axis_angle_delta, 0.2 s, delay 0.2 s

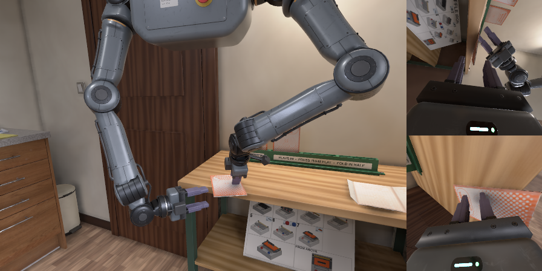R 120 -99 825, 57 19 -80, -76 -25 -60, 26. L -9 -12 800, 63 -78 0, 0 0 100, 44. Base. Camera -692 -223 1164, 94 28 -21, 28 -96 -3

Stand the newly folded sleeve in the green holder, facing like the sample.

right position: -0.5 0.1 -0.5; rotation: -0.03 0.97 0.24 0.8; gripper: 2.8
left position: 2.1 -2.5 0.1; rotation: 0.84 0.51 -0.21 0.1; gripper: 2.4
